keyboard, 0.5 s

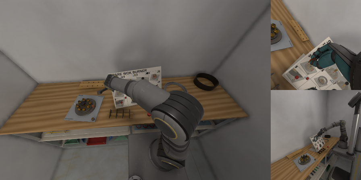R -159 481 414, -2 100 7, -32 -7 95, 4, tips 13 30 104, 20 46 105, 6 48 105. Base. Camera 694, 0 76 65, 100 0 0

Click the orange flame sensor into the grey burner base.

> a34 f1 s5 e2 x4
